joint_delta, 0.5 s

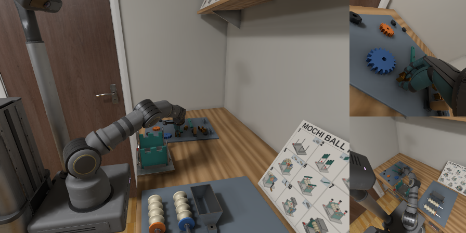R joints -24 66 41 61 -18 30 -34, 433 495 843, 1 5 -100, 15 99 5, 13, tips 12 24 105, 21 49 105, 5 49 105. Torso joints 522. Base. Camera 300 -601 1391, 10 93 -37, 99 -13 -5

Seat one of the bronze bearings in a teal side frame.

R543317528639518564531488t502520493i498492497m499493497
